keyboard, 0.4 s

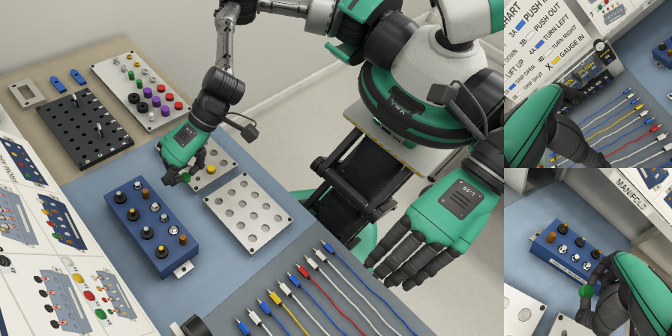R -60 630 421, 1 100 1, -74 1 -67, 8, tips 18 31 106, 18 63 108, 6 45 62, -10 43 56, -22 42 51. L 269 431 208, 0 100 0, 74 0 67, 96, tips 15 12 123, 21 -106 124, 4 -106 125, -13 -107 122, -28 -104 102. Base. Camera 727, 11 80 59, 99 -13 0

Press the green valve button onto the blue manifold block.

R> a18 r1 s87 x8
